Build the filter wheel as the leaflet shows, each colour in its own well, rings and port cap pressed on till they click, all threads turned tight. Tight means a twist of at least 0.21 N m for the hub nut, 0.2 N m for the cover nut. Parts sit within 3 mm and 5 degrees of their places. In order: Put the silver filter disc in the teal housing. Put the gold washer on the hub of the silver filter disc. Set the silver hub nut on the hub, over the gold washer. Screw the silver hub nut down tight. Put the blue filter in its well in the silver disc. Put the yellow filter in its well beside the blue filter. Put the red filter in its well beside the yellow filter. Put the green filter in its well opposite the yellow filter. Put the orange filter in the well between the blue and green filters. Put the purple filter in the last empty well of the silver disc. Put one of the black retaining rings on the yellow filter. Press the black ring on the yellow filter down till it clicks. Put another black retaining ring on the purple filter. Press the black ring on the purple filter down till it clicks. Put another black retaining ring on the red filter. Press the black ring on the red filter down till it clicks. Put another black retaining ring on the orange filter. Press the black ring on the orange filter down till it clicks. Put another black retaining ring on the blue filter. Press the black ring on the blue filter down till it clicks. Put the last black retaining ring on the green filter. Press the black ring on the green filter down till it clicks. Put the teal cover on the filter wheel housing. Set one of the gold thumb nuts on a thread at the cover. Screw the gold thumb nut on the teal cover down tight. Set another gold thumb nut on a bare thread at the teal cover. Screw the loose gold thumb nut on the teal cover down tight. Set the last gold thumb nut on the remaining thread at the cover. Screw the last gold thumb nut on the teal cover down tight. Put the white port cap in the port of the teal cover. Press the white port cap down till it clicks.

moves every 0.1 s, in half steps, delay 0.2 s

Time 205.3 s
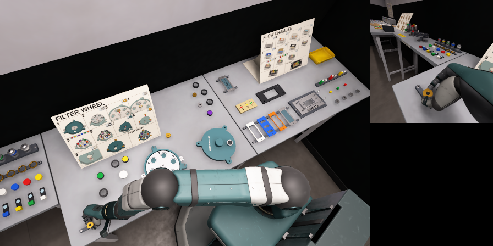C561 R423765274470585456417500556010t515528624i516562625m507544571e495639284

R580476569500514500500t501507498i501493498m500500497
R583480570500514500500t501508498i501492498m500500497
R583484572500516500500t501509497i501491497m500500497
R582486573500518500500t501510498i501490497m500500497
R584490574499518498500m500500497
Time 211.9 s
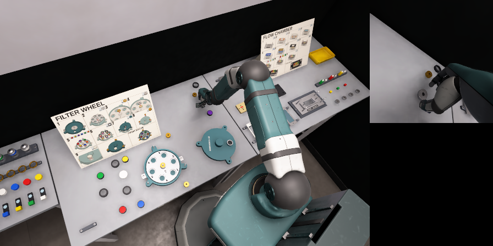C561 R545765431500600500479500598025t515519624i515575626m506543574e562632368

R501522502
R502526499t500505500i500494500
R500520500
R500514500t500505500i500494500
R500508500t500504500i500494500
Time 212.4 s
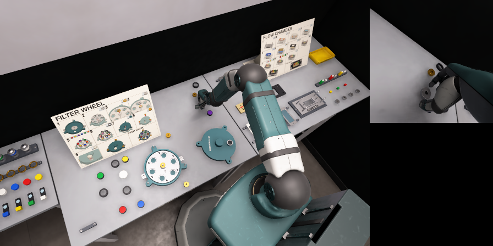C561 R545771431500600500479500598019t515523624i515570626m506543574e562637369

Rt500504500i500494500
Rt500504500i500493499
R499502498t500504500i500493499
Rt499500500i500497499
Rt500505498i501493498m500500499
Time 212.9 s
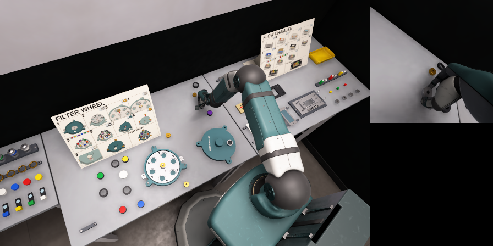C561 R545771431500600500479500598012t515527625i515565626m506543574e562638369

R500500500t501510497i502488497m500500497
R499488498t502514496i502486496
R497474492m500500497
R486466473500498500500m500500497
R475464454500494500500t501513497m500500497
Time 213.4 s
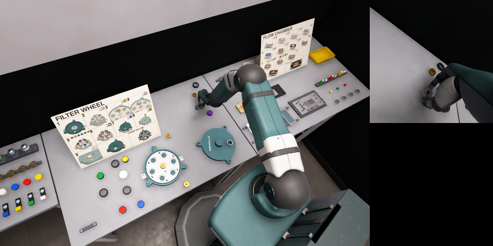C561 R545769431500600500479500598011t515527624i515563625m506543572e562635368

R463468435500490500500m500500497
R456474420500486500500
R452480413500484500500m500500497
R450484410498484501500
R450486408498484501500
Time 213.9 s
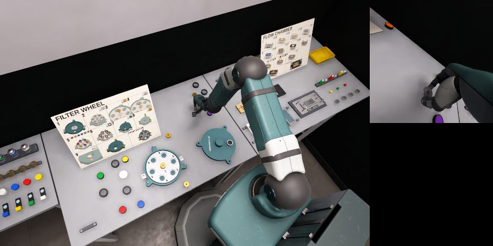C561 R535761412500600501469499595011t515527624i515563625m506544568e555623363

R448488408498482501500m500500497
R448490408498480501500
R448490408500480500500
R448492408498478501500m500501499
R448494408498478501500
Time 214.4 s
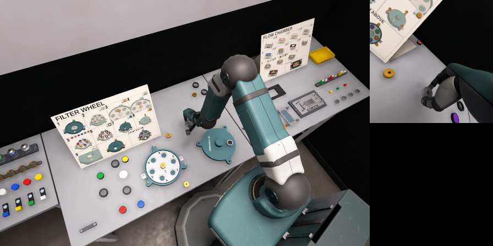C561 R520757385500600501451499587011t515528624i515563625m506544564e543617356

R448494408498476501500
R447496406500476500500
R447496406498474501500
R447498406498474501500
R448498408500474500500
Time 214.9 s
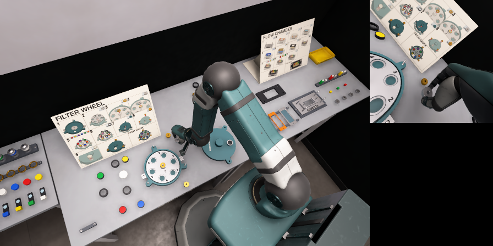C561 R508756363500600500434500575011t515528624i515563625m506545563e529615345

R451500411500474500500
R456500420500476500500
R465502432498480501500
R474504452498486501500
R482506468498490501500
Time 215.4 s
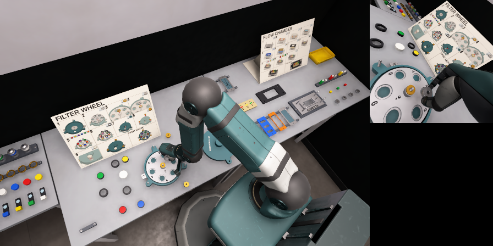C561 R497756341500600500418500558011t515528624i515563625m506545563e516615332

R489504483
hold
hold
hold
R498506501
R497512503
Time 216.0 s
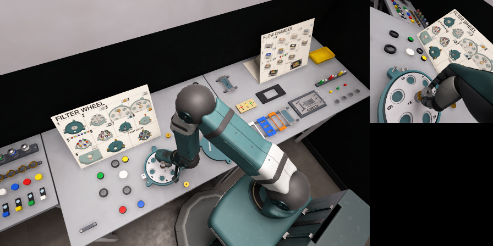C561 R494757337500600500416500554011t515528624i515563625m506545563e514616329

R497516503
R499516503t501510498i501491498
R500512500t500503499i500497499
R500508500t500499500i500501500
Rt500497500i500503500
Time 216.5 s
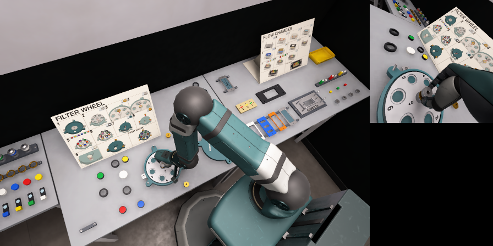C561 R494761337500600500416500554012t515527624i515564626m506545563e513620330

Rt501495500i500505500
Rt501491500i500511500m500500502
Rt501493500i500509500m500499507
Rt500497500m500499509
Ri500501500
